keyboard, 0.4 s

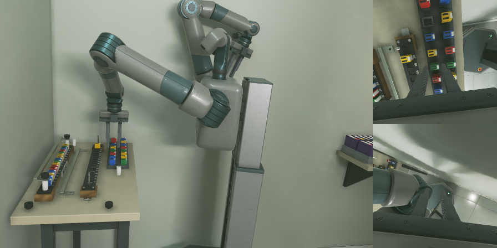R 238 129 1645, -32 94 8, 86 26 43, 30. L -306 485 1369, 0 100 0, 98 0 20, 37. Base. Camera 545, 2 25 97, 100 -9 0

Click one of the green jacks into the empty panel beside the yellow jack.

L> a1 f22
